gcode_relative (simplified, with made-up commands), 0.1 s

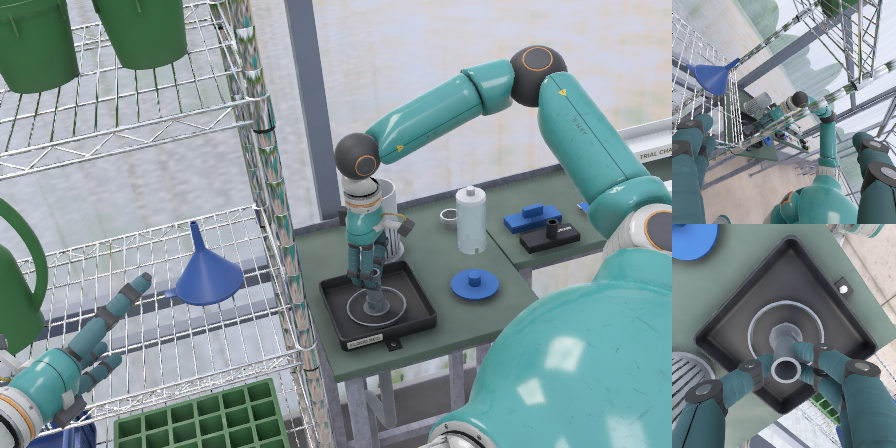R 496 -108 76, 0 -1 -100, -34 94 -1, 15, tips 0 -16 145, 12 15 146, -12 16 146. L 432 348 331, 33 -94 -10, -52 -27 81, 126, tips 0 75 145, 12 -74 147, -12 -74 147. Base. Camera -234 573 858, 64 -54 -55, -70 -70 -12

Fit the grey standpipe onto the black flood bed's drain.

T1 G91 G1 X-0.4 Y-0.1 Z0.4 A0.0 B0.1 C-7.0 S1.3
T1 M100 (thumb) 0.0 -5.5 2.0
T1 M100 (index) 0.0 4.0 1.0
T1 M100 (middle) 0.0 4.5 1.5
